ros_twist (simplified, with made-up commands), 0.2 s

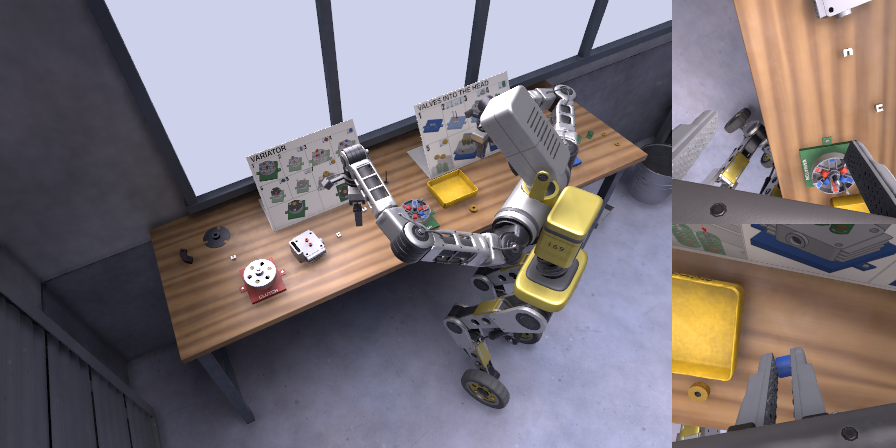R 325 -278 125, 0 0 -100, -9 -100 0, 13. L 471 307 286, 0 0 -100, 61 -80 0, 110. Base. Camera -127 1060 1371, 44 -47 -77, -80 -59 -9

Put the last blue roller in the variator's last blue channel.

right_twist: {linear: {x: 0.078, y: 0.259, z: 0.000}, angular: {x: -0.03, y: 0.01, z: 0.71}}
right_gripper: {position: 0.000}
left_twist: {linear: {x: 0.000, y: 0.000, z: 0.000}, angular: {x: 0.00, y: 0.00, z: 0.00}}
left_gripper: {position: 0.110}
cmd_vel: {linear: {x: 0.000, y: 0.000}, angular: {z: 0.00}}
